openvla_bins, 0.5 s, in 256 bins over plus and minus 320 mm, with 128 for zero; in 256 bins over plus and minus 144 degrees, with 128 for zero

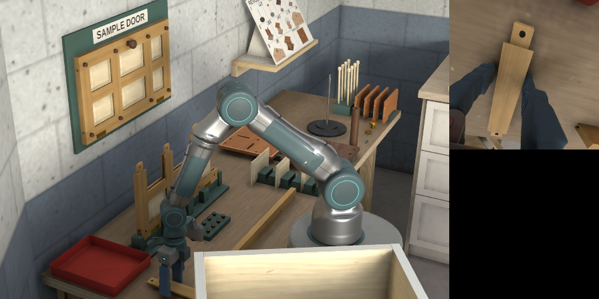R -145 404 2161, 1 90 44, 49 -39 78, 54. Base. Camera 1310, 0 -90 -43

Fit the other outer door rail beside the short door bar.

128 129 128 128 128 128 39 128 128 128
